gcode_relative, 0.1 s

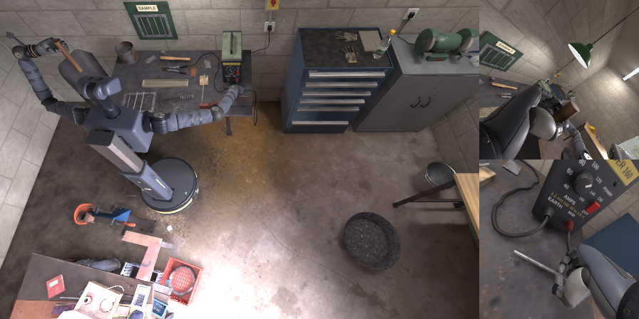R 611 -587 816, 0 0 -100, 99 -13 0, 0, tips 17 36 106, 19 54 108, 7 44 66, -10 41 59, -22 41 54. L 332 312 1419, -29 -96 0, -96 29 0, 21, tips 16 -28 124, 21 -65 125, 5 -65 125, -13 -64 122, -27 -61 109. Base. Camera -596 -772 2280, 41 6 -91, 12 -99 -1

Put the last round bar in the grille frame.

T1 G91 G1 X-3.2 Y4.7 Z19.6 A-0.1 B0.0 C0.5 S0.0
T2 G91 G1 X0.0 Y0.0 Z0.0 A0.0 B0.0 C0.0 S6.4
